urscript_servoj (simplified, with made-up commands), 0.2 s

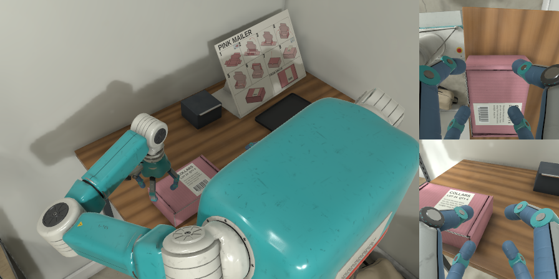R joints 22 56 -88 144 -49 -79 -136, 311 -174 946, 91 27 -31, -2 -74 -67, 50, tips 0 -32 123, 31 0 124, 0 31 123, -32 0 123. L joints 63 33 -60 106 72 -100 -59, 403 99 967, 1 0 -100, 75 67 0, 69, tips 0 41 123, 42 0 124, 0 -41 123, -41 0 123. Torso joints 514. Base. Camera -217 481 1841, 52 -49 -70, -69 -72 -1
right: servoj([0.3901, 0.9689, -1.5379, 2.5128, -0.8618, -1.3712, -2.3774])
right: rq_move(155)
right: set_thumb([0.000, -0.032, 0.123])
right: set_index([0.031, 0.000, 0.124])
right: set_middle([0.000, 0.031, 0.123])
right: set_ring([-0.032, 0.000, 0.123])
left: servoj([1.1078, 0.5809, -1.0402, 1.8552, 1.2544, -1.7383, -1.0300])
left: rq_move(115)
left: set_thumb([0.000, 0.041, 0.123])
left: set_index([0.042, 0.000, 0.124])
left: set_middle([0.000, -0.041, 0.123])
left: set_ring([-0.041, 0.000, 0.123])
set_torso([0.514])
set_base([0.000, 0.000, 0.0000])

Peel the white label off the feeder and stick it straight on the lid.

right: servoj([0.3926, 0.9951, -1.5405, 2.5150, -0.8698, -1.3425, -2.3555])
right: rq_move(154)
right: set_index([0.032, 0.000, 0.124])
right: set_middle([0.000, 0.032, 0.123])
left: servoj([1.1139, 0.6081, -1.0479, 1.8628, 1.2750, -1.7290, -1.0438])
left: rq_move(113)
left: set_thumb([0.000, 0.042, 0.123])
left: set_middle([0.000, -0.042, 0.123])
left: set_ring([-0.042, 0.000, 0.123])
set_torso([0.516])
